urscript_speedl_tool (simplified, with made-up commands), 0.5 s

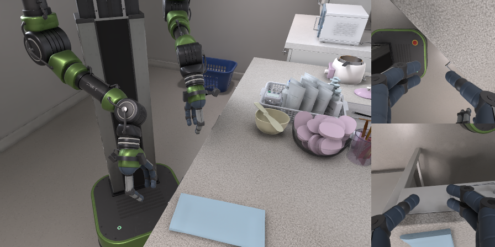R -121 606 552, 27 96 -11, 39 0 92, 40, tips 0 -29 146, 12 28 147, -12 28 147. L 33 512 757, 0 100 0, 30 0 -95, 36, tips 0 27 145, 12 -26 146, -12 -26 146. Camera 1375, 0 55 83, 100 0 0

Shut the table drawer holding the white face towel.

halt
